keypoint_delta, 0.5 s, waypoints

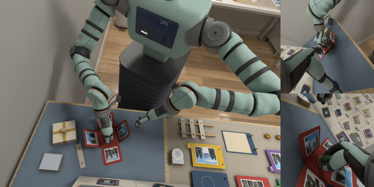R -46 712 288, 0 100 0, 29 0 -96, 23, tips 13 20 105, 18 56 106, 3 55 105. L 135 621 322, 10 99 3, 95 -10 28, 81, tips 13 31 89, 17 -110 90, 4 -111 91. Base. Camera 1528, 10 80 59, 99 -13 0

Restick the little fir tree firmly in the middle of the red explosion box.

R500500500505500484495500517t501513497i499491497m500497498 L500500500t501499501m500500500 B500500500
